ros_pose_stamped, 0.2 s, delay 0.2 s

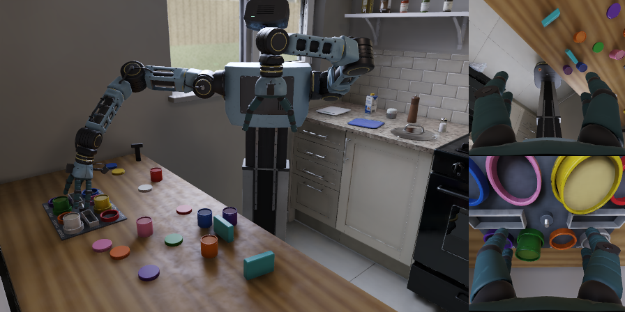R 378 -658 62, 23 -24 -94, 72 70 0, 112, tips 19 -66 131, 19 66 131, -19 66 131, -19 -66 131. L 485 18 379, 0 0 -100, 0 -100 0, 112, tips 19 66 131, 19 -66 131, -19 -66 131, -19 66 131. Base. Camera 1446 32 648, -93 -11 -35, -11 99 0
right_pose: {position: {x: 0.3782, y: -0.6581, z: 0.0615}, orientation: {x: 0.384, y: 0.907, z: -0.067, w: 0.158}}
right_gripper: {position: 0.1117}
right_thumb: {thumb_x: 0.0185, thumb_y: -0.0658, thumb_z: 0.1313}
right_index: {index_x: 0.0186, index_y: 0.0660, index_z: 0.1308}
right_middle: {middle_x: -0.0186, middle_y: 0.0661, middle_z: 0.1311}
right_ring: {ring_x: -0.0186, ring_y: -0.0662, ring_z: 0.1310}
left_pose: {position: {x: 0.4847, y: 0.0183, z: 0.3790}, orientation: {x: -1.000, y: 0.000, z: 0.001, w: 0.001}}
left_gripper: {position: 0.1117}
left_thumb: {thumb_x: 0.0186, thumb_y: 0.0661, thumb_z: 0.1310}
left_index: {index_x: 0.0186, index_y: -0.0661, index_z: 0.1310}
left_middle: {middle_x: -0.0186, middle_y: -0.0661, middle_z: 0.1310}
left_ring: {ring_x: -0.0186, ring_y: 0.0661, ring_z: 0.1310}
base: {forward: 0.0000, left: 0.0000, turn_left: 0.000}

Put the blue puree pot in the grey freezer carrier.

right_pose: {position: {x: 0.3785, y: -0.6595, z: 0.0423}, orientation: {x: 0.384, y: 0.907, z: -0.070, w: 0.160}}
right_thumb: {thumb_x: 0.0185, thumb_y: -0.0663, thumb_z: 0.1315}
right_index: {index_x: 0.0186, index_y: 0.0667, index_z: 0.1312}
right_middle: {middle_x: -0.0186, middle_y: 0.0660, middle_z: 0.1311}
right_ring: {ring_x: -0.0186, ring_y: -0.0661, ring_z: 0.1311}
left_pose: {position: {x: 0.4848, y: 0.0185, z: 0.3791}, orientation: {x: -1.000, y: 0.000, z: 0.001, w: 0.001}}
base: {forward: -0.0001, left: -0.0001, turn_left: -0.001}
